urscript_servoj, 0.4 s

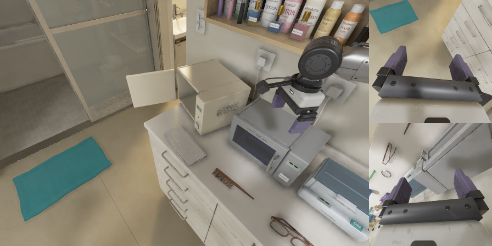R joints 14 109 -10 115 108 -86 138, 359 -506 294, 0 0 -100, 88 -47 0, 94. L joints 1 54 -10 137 -137 57 18, 438 264 134, 72 -40 -57, -49 -87 0, 94. Torso joints 561. Base. Head -36 46. Camera 225 -47 652, 57 -41 -72, -59 -81 0
servoj([0.2382, 1.8949, -0.1719, 1.9996, 1.8889, -1.5051, 2.4131]) # right
rq_move(0) # right
servoj([0.0261, 0.9479, -0.1831, 2.3939, -2.3921, 1.0007, 0.3164]) # left
rq_move(0) # left
set_torso([0.561])
set_base([0.000, 0.000, 0.0000])
set_head([-0.6253, 0.7988])

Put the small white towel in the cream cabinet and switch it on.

servoj([0.2358, 1.8947, -0.1691, 1.9989, 1.8891, -1.5057, 2.4133]) # right
servoj([0.0271, 0.9479, -0.1833, 2.3935, -2.3914, 1.0009, 0.3161]) # left
set_base([0.028, 0.002, -0.1580])
